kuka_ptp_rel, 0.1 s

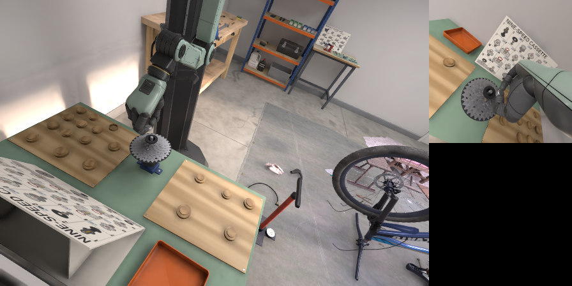R joints 44 -2 117 -3 -78 4, 422 -323 177, -1 0 -100, 66 -75 0, 5, tips 22 38 128, 24 71 130, 8 54 76, -13 52 67. Torso joints 820. Base. Camera 900 -448 637, -56 48 -68, 43 87 26

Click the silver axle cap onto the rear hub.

PTP_REL {A1 -0.50, A2 -0.10, A3 -0.82, A4 -0.31, A5 0.90, A6 0.54}
GRIP(0.0)
